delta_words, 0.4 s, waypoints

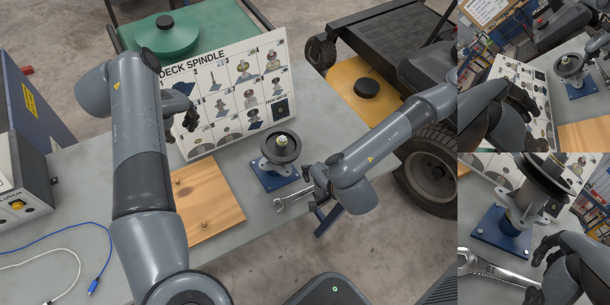R 232 784 360, -1 100 3, -18 -3 98, 16, tips 17 24 108, 26 69 109, 6 44 75, -13 40 67. L -117 537 387, -1 100 -2, -69 -2 -73, 34, tips 17 -22 123, 26 -72 125, 6 -72 124, -13 -40 67. Base. Camera 822, -1 85 52, 100 1 0

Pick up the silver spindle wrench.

R left 9 down 30 near 1 tipaway 0 close 5t500503499i500497500m500500499r500500499 L right 0 cw 1 close 1t500500500i500500500m500500500r500500500 B500500500
